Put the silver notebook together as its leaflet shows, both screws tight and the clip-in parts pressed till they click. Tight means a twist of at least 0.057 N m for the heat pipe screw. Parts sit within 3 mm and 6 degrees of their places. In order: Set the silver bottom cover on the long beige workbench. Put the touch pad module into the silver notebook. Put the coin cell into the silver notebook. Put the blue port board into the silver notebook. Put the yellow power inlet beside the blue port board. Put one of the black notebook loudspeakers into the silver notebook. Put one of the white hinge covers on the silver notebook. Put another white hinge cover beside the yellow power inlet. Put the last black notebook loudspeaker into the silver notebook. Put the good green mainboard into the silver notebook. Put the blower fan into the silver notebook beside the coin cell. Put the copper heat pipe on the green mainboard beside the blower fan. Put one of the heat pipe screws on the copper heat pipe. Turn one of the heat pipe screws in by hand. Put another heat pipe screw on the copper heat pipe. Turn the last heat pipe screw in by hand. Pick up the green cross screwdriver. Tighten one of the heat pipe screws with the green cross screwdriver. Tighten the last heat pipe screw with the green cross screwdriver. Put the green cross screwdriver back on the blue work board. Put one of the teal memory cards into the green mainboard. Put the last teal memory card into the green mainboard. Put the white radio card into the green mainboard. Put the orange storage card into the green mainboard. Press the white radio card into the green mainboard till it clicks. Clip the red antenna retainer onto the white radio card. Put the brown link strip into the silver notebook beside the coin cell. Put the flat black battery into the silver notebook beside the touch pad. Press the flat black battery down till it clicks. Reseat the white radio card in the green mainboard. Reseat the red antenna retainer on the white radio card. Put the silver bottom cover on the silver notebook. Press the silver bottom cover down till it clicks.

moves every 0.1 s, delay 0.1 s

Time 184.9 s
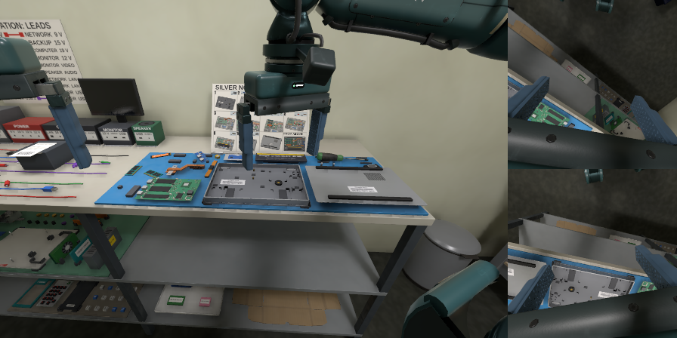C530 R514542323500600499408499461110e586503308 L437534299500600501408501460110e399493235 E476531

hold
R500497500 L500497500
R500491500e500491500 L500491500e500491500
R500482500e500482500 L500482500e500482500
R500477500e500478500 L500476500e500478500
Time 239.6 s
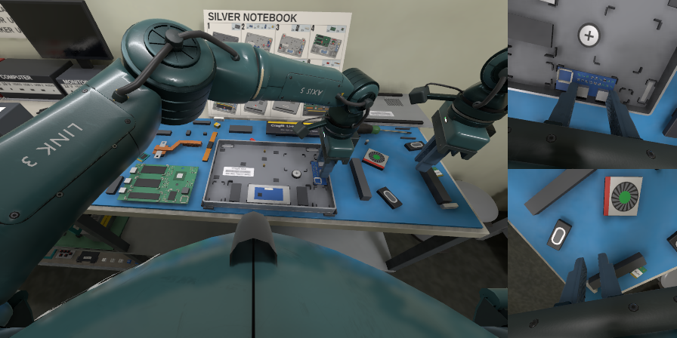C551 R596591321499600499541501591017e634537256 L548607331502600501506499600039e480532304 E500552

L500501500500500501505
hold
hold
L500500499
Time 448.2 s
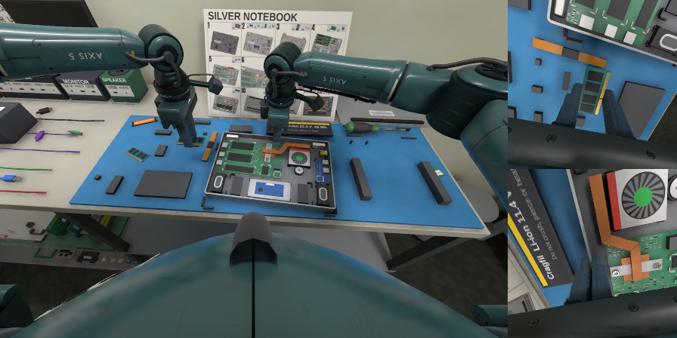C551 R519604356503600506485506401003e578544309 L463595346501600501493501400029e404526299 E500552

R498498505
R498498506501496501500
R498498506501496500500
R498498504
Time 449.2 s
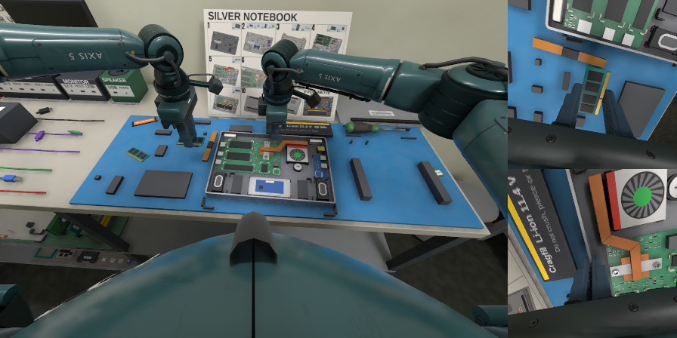C551 R518604358502600506489506401003e576544310 L463595346501600501493501400029e404526299 E500552

R498499493
R498499492500498500500
R498500492
R499500493
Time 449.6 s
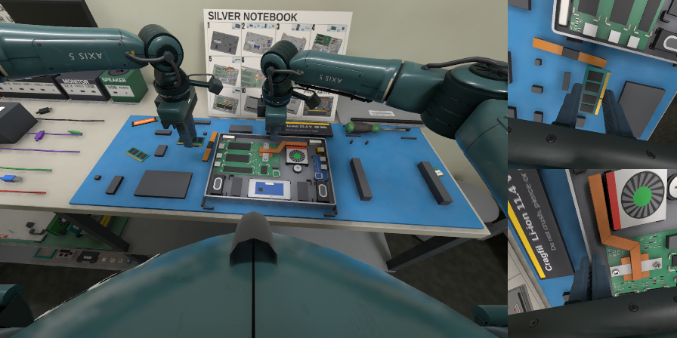C551 R517604356502600506491506401003e577544309 L463595346501600501493501400029e404526299 E500552

R498500492500498500500
R498499492
R499499493
hold
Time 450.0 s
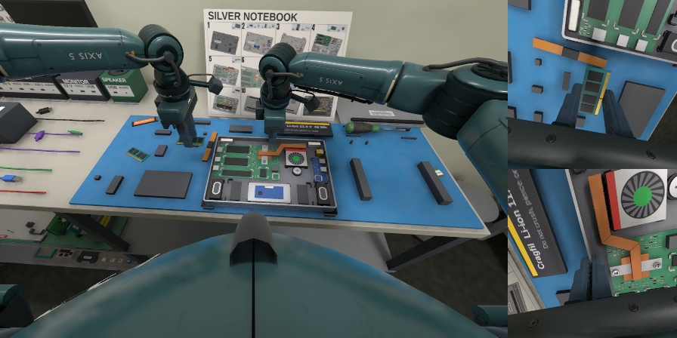C551 R516604354502600506492506401003e578545309 L463595346501600501493501400029e404526299 E500552

hold
hold
R500500498
R500502499499499500500
R500504499498499500500
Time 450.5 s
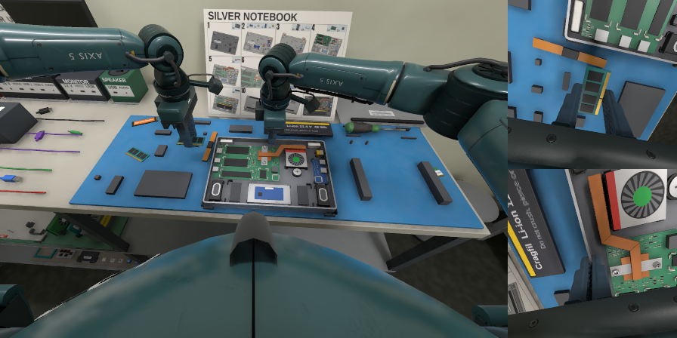C551 R516605354501600505492505400003e577545309 L463595346501600501493501400029e404526299 E500552

R500504499498499500500
R500503499498499500500
R500503499498499500500
R500503499
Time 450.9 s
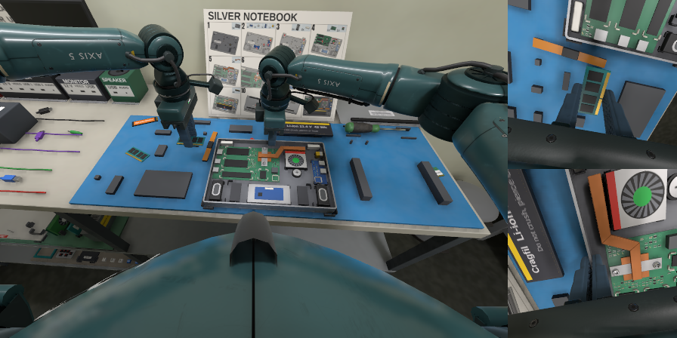C551 R516606354501600502492502400003e576546310 L463595346501600501493501400029e404526299 E500552

R500503499
R500502499500499500500
hold
hold
R499500499500499500510
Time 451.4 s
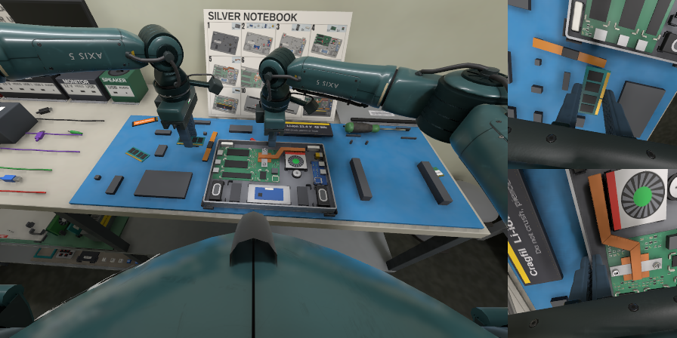C551 R516607354501600501492501400003e576546310 L463595346501600501493501400029e404526299 E500552

R499500499500499500509
R500500500
hold
hold
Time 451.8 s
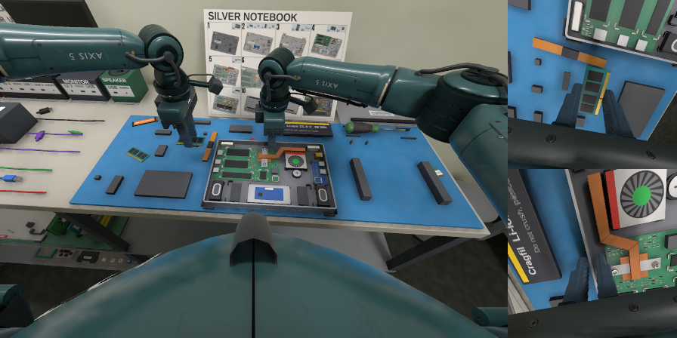C551 R516607354501600501493501400012e576546310 L463595346501600501493501400029e404526299 E500552

R500494500
R501486500
R506478498
R514475495 L501500500
